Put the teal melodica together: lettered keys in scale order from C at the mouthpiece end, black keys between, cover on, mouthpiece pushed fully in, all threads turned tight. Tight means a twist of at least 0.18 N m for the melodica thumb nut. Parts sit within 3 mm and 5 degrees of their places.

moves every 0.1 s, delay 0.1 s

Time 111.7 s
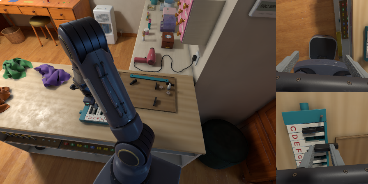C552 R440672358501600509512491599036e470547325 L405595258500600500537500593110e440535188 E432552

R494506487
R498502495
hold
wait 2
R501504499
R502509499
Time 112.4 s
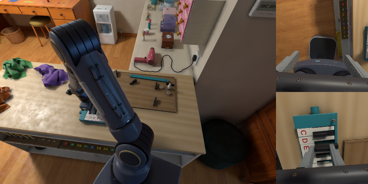C552 R438674354501600509511491599036e466548322 L405595258500600500537500593110e440535188 E432552

R501511499500499500500
R500507499
R500504498
R501502497500500500500
R501503498497500500500
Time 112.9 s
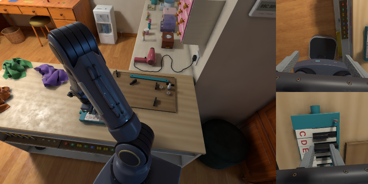C552 R438679353501600509511491599036e464550324 L405595258500600500537500593110e440535188 E432552

R500505499495500500500
R501506500494500501500
R501505501495500501500
hold
R500501499
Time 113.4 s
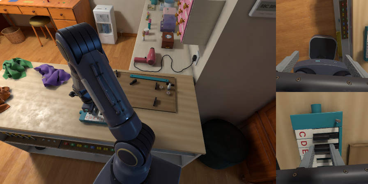C552 R438681353500600501511499599036e465553329 L405595258500600500537500593110e440535188 E432552

R500500499
hold
R500500499500500500510
R500500499500500500506
hold
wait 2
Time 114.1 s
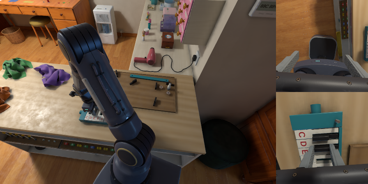C552 R438681354500600500511500599036e465553330 L405595258500600500537500593110e439535188 E432552

hold
hold
hold
R503485500
R507471503
R523468512500501500500
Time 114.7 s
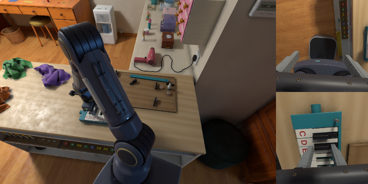C552 R438680353500600500511500599042e466552329 L405595258500600500537500593110e440535188 E432552

R540476521500501500505
R554486528500502500500
R558494531
R560499532500502500500
R560499532500502500500
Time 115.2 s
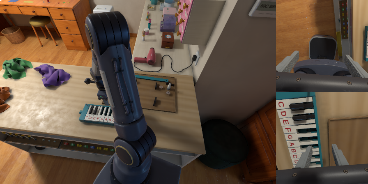C552 R461669367500600500513500599047e484545330 L405595258500600500537500593110e439535188 E432552

R560499531500502500500
R560499532
R559499531500502499500
R559499532
R559499531501502500500
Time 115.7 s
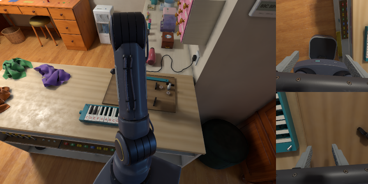C552 R492669383500600500516500599047e496548336 L405595258500600500537500593110e439535188 E432552

R561499532501502500500
R561499532
R558500531500501500500e513520521
R553502528500502500500e513522521
R547506524
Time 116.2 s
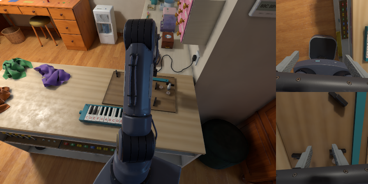C552 R522670400500600500519500598047e505556345 L405595258500600500537500593110e439535188 E432552

R533513517
R518517509
R506512502
R502504499
hold
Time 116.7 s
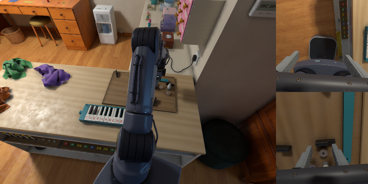C552 R534676406500600500520501598047e510566353 L405595258500600500537500593110e439535187 E432552

hold
R500510499501501499500
R500521499
R500523498
R501515499
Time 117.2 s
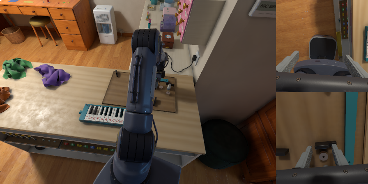C552 R534680407501600501521499598047e510568355 L405595258500600500537500593110e439535188 E432552

R501507498
hold
hold
R500499499500500500460
R500499499500500500460
R501499499500500500460
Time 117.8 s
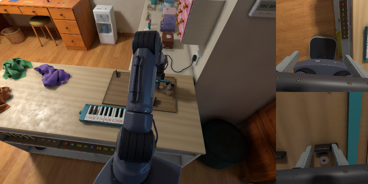C552 R534685406501600501521499598047e510570356 L405595258500600500537500593110e439535187 E432552

R501499499
R501499499500500500490
R500499499500500500490
R500499499500500500490
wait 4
R495487496
R487476490501500500500
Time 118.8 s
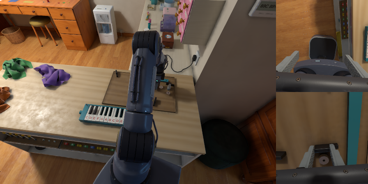C552 R534685406501600500521500598036e510570356 L405595258500600500537500593110e439535187 E432552

R470475480
R454485470501499500500
R445492466501498500500
R445495465501498500500
R444496464501498500500
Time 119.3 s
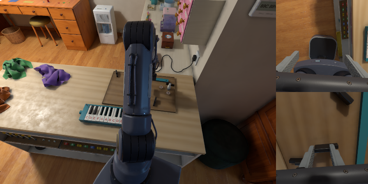C552 R517676396501600503520497598036e503557346 L405595258500600500537500593110e439535188 E432552

R443496463502498499500
R443495464502498499500
R443495464502498500500
R443496463
R444496463501499500500
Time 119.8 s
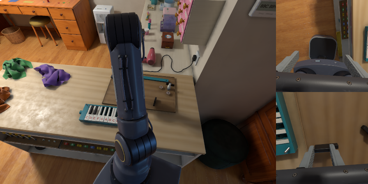C552 R490675380502600506516494598036e492548335 L405595258500600500537500593110e439535188 E432552

R443496464501498500500e466494477
R443496464502498500500e464495475
R446496466502498500500
R454498470
R464503476500499500500
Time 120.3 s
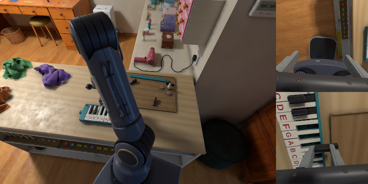C552 R459673360502600509513491599036e476545324 L405595258500600500537500593110e440535188 E432552

R476508484
R489506492
R496502497
hold
hold
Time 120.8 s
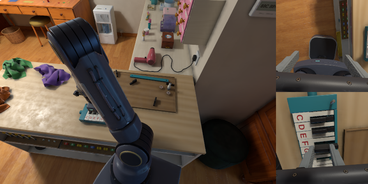C552 R447675353502600509512491599036e467546320 L405595258500600500537500593110e440535188 E432552

R502503499
R502507499
R502508498
R501506499
R501504498
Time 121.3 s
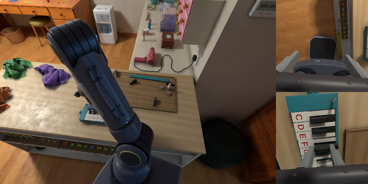C552 R448677353502600509512491599036e466548321 L405595258500600500537500593110e440535188 E432552

R500503497
R500503497498499501500
R500505499495499501500
R501506500494500501500
R501506501495500501500
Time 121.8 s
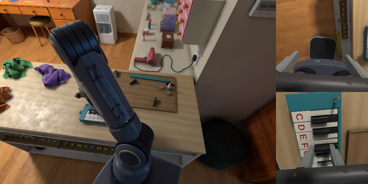C552 R448680352502600506512494599036e466549324 L405595258500600500537500593110e440535188 E432552

R501503500497500501500
hold
hold
R500500499500500500510
R500500499500500500506
hold
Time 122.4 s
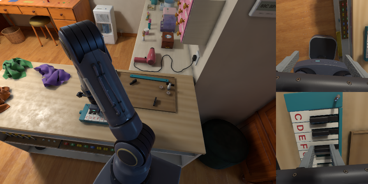C552 R448682352501600501512499599036e467551328 L405595258500600500537500593110e440535188 E432552

hold
hold
hold
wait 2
R502484501500501500500
R505471505500503500500
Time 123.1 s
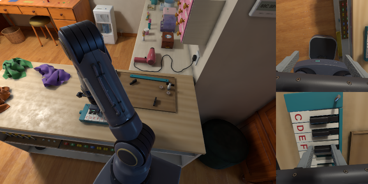C552 R448682352501600501512499599042e467551328 L405595258500600500537500593110e440535188 E432552

R516468520500508500500
R528476537500513500505
R536486549500516500500
R539495552500518500500
R540499553500519500500
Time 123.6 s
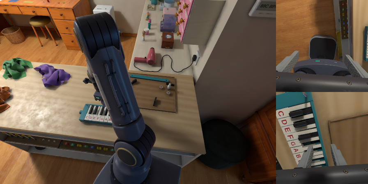C552 R457670366501600500528499596042e479546328 L405595258500600500537500593110e439535188 E432552

R540499554501520500500
R540499554501520500500
R540498554501520500500
R540499554501520500500
R540499553501519500500
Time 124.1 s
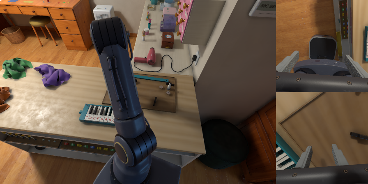C552 R478669394501600500560500580047e483554340 L405595258500600500537500593110e439535188 E432552

R537502549500516501500e504530528
R532505542500513501500
R522512529501509500500
R512517515501505500500
R504513505
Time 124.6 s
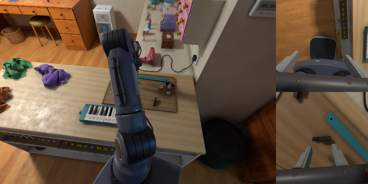C552 R495672418500600500579500561047e486569354 L405595258500600500537500593110e439535187 E432552

hold
hold
hold
hold
R500510498
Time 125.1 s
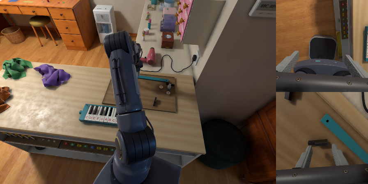C552 R496676419500600500580500560047e486572356 L405595258500600500537500593110e439535187 E432552

R500520498
R500522497500499499500
R500515499
R500507498
R500502499
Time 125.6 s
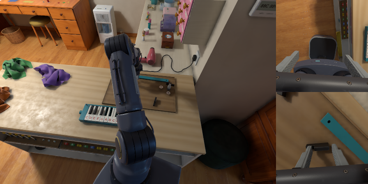C552 R496684419501600500580499561047e485576358 L405595258500600500537500593110e439535187 E432552

hold
R500499499500500500460
R501499499500500500460
R501498499500500500460
R501498499501500500463
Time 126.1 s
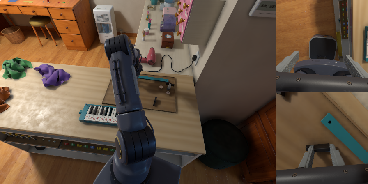C552 R496685419501600500580499561037e485577359 L405595258500600500537500593110e439535187 E432552

hold
R500499499
hold
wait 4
R497486493500506501500
R491475484500515501500
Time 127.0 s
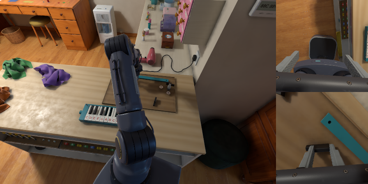C552 R496684419501600501580499561036e485576358 L405595258500600500537500593110e439535187 E432552

R481475467500529501500
R473485454499541501500
R469491449499548502500
R469494449500550502500
R471495451500550502500e474480469
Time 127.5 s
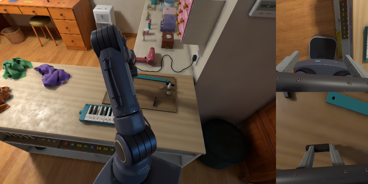C552 R487676405499600501598501518036e478562346 L405595258500600500537500593110e439535187 E432552

R472495453500550502500e473483468
R472495453501552502500e473485465
R472496453501552502500e473487462
R471496451502552502500e469490457
R470496450502551501500
